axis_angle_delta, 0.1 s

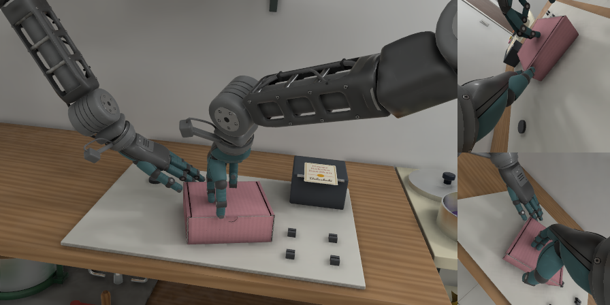R 31 93 89, -14 -6 -99, 91 38 -16, 63, tips 15 9 124, 24 87 125, 6 88 125, -10 41 65. L 138 272 36, 33 12 -94, -36 93 -1, 29, tips 56 -104 74, 26 -141 99, 5 -153 102, -17 -142 101. Base. Camera -695 -104 497, 90 23 -38, 27 -96 5

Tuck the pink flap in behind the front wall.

right position: -0.1 -0.1 -0.2; rotation: -0.40 0.91 0.10 1.5; gripper: 6.2; thumb: 0.0 0.0 0.0; index: 0.0 0.0 -0.1; middle: 0.0 -0.3 0.0; ring: 0.0 0.0 0.0
left position: -0.1 0.0 0.0; gripper: 3.0; thumb: 0.0 0.0 0.0; index: 0.0 -0.1 -0.2; middle: 0.0 0.1 0.1; ring: -0.1 -0.3 -0.4
base: 0.0 0.0 0.0
